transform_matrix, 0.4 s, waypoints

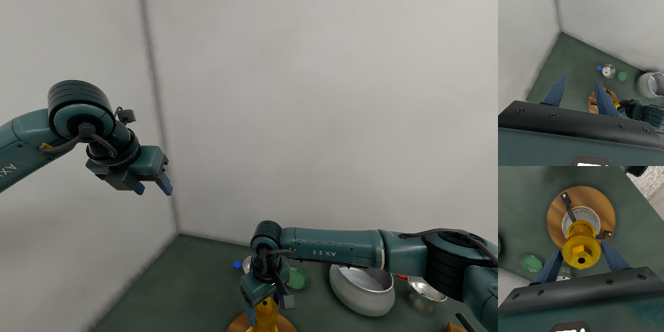R 448 -43 192, 0 0 -100, -58 82 0, 73. L 498 204 494, 59 -3 -81, -5 -100 0, 53. Base. Camera 123 -1 677, 94 -1 -33, -1 -100 0
right matrix: -0.817 -0.577 -0.002 0.448 -0.577 0.817 0.001 -0.043 0.001 0.002 -1.000 0.192; gripper: 0.073
left matrix: 0.808 -0.049 0.587 0.498 -0.042 -0.999 -0.026 0.204 0.587 -0.004 -0.809 0.494; gripper: 0.053
base: 0.000 0.000 0.000

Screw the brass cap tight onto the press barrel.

right matrix: -0.827 -0.562 -0.003 0.449 -0.562 0.827 -0.002 -0.042 0.003 0.000 -1.000 0.192; gripper: 0.055
